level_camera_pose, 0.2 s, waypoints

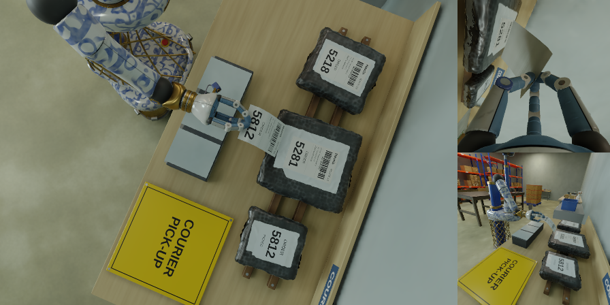R 56 917 198, 94 0 -35, 0 -100 0, 0, tips 0 -5 146, 5 4 146, -5 5 146. Base. Camera 1962, 1 99 12, 100 -1 0
R514729299594500465500400500000t500500500i500500500m500500500 B500500500

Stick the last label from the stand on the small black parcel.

R526730294594501466501400500042t500529478i467479465m533480466
